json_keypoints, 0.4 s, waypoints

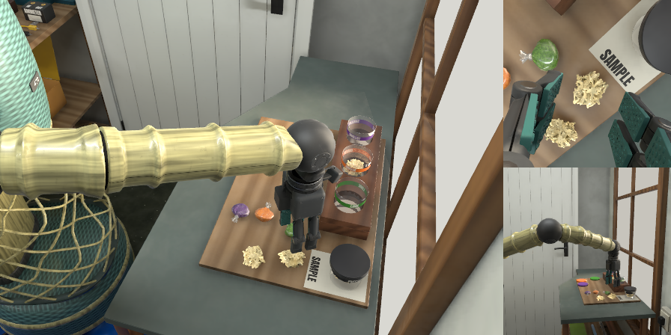R 833 -460 913, 1 0 -100, 21 -98 0, 58. Camera 713 -983 1631, 4 70 -71, 100 -4 1
{"arm": {"points": [832.4, -459.6, 1032.8, 824.9, -421.5, 912.8, 841.5, -497.7, 912.9]}}

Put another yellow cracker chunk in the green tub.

{"arm": {"points": [824.5, -468.5, 1008.2, 818.6, -430.3, 888.2, 831.1, -507.3, 888.3]}}
